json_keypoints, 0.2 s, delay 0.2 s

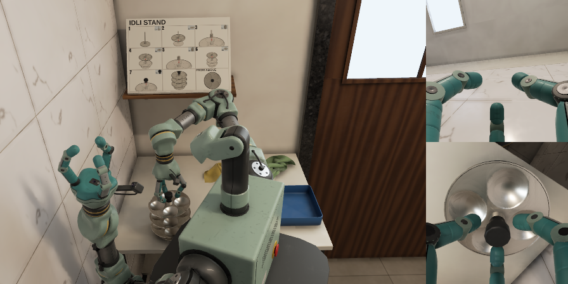R 354 -236 173, 0 0 -100, 92 38 0, 42, tips 0 -29 146, 25 15 146, -25 15 147. L 262 162 610, -26 14 96, 4 -99 15, 40, tips 0 28 146, 24 -14 147, -24 -14 146. Base. Camera -175 584 959, 34 -79 -51, -92 -39 -2
{"right": {"points": [354.3, -236.7, 293.3, 325.5, -248.3, 173.3, 383.2, -224.5, 173.3], "thumb": [0.0, -29.4, 146.1], "index": [25.4, 14.6, 146.2], "middle": [-24.9, 14.7, 146.7]}, "left": {"points": [292.7, 145.6, 495.0, 262.9, 132.3, 614.3, 260.6, 191.4, 605.3], "thumb": [0.0, 27.9, 146.3], "index": [24.2, -14.0, 146.5], "middle": [-24.2, -13.9, 146.4]}, "base": [0.0, 0.0, 0.000]}

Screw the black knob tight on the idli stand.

{"right": {"points": [353.2, -234.9, 293.0, 332.7, -243.1, 173.0, 373.5, -226.2, 173.0], "thumb": [0.0, -19.0, 146.8], "index": [16.7, 9.5, 146.8], "middle": [-15.6, 9.0, 146.7]}, "left": {"points": [292.8, 145.8, 495.0, 262.9, 132.3, 614.3, 260.6, 191.9, 605.3], "thumb": [0.0, 28.2, 147.1], "index": [23.7, -13.9, 146.5], "middle": [-24.4, -14.1, 146.5]}}
